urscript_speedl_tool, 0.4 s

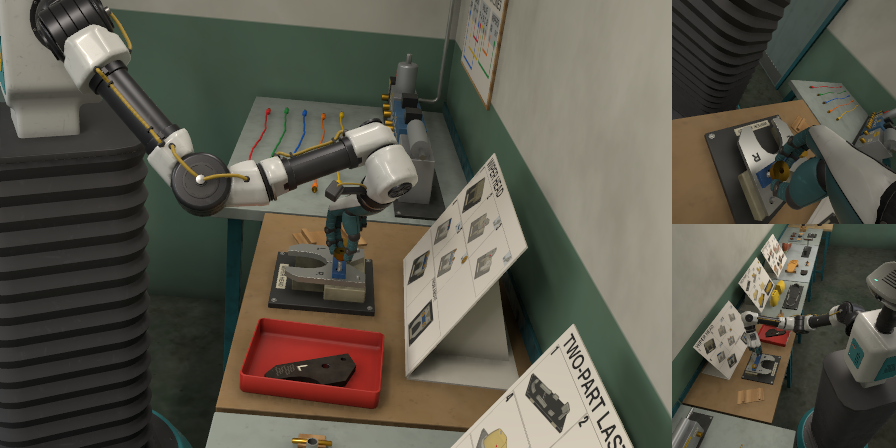R 68 660 1294, 0 100 0, -51 0 86, 21, tips 15 28 124, 24 64 126, 6 63 125, -10 43 56, -22 41 51. Base. Camera 764, 4 42 90, 100 -9 0

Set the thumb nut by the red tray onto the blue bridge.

speedl(in_tool([0.000, 0.006, 0.018, 0.00, 0.00, 0.00]), a=5)
rq_move(238)
set_thumb([0.000, 0.000, 0.000])
set_index([0.000, 0.000, 0.000])
set_middle([0.000, 0.000, 0.000])
set_ring([0.000, 0.000, 0.000])
set_little([0.000, 0.000, 0.000])
set_base([0.000, 0.000, 0.000])
